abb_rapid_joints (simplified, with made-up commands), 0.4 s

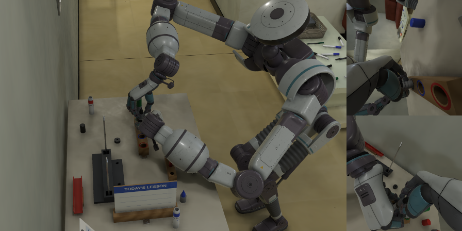R joints 145 44 -105 120 -117 80 -89, 729 -115 123, 0 1 -100, 98 -21 0, 16, tips 20 36 153, 34 73 155, 9 73 155. L joints 89 23 -46 94 106 -78 -119, 728 -110 71, 34 -74 -58, 91 42 0, 17, tips 21 -40 153, 34 -78 154, 9 -75 155. Torso joints 288. Base. Camera 1307 1384 1384, -35 -70 -62, -91 41 4
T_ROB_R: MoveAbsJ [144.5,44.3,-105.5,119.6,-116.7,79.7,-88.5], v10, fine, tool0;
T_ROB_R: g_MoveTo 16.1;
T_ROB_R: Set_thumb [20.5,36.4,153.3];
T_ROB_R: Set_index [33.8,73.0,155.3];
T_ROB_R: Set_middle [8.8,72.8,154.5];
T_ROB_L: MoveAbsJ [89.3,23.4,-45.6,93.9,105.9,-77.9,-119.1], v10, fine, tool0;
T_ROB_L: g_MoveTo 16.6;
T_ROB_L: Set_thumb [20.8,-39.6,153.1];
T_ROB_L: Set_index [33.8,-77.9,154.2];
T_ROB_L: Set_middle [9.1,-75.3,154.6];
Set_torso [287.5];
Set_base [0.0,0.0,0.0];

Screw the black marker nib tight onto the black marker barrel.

T_ROB_R: MoveAbsJ [144.3,32.5,-106.1,110.6,-104.6,104.1,-48.5], v150, fine, tool0;
T_ROB_R: g_MoveTo 2.1;
T_ROB_R: Set_thumb [21.2,38.7,152.8];
T_ROB_R: Set_index [33.6,71.4,154.8];
T_ROB_R: Set_middle [9.0,72.0,154.1];
T_ROB_L: MoveAbsJ [89.3,23.4,-45.6,94.0,105.9,-77.8,-119.1], v10, fine, tool0;
T_ROB_L: g_MoveTo 1.7;
T_ROB_L: Set_thumb [22.8,-54.6,148.6];
T_ROB_L: Set_index [32.7,-71.7,152.6];
T_ROB_L: Set_middle [8.6,-68.9,152.1];
Set_base [-0.1,0.0,0.0];
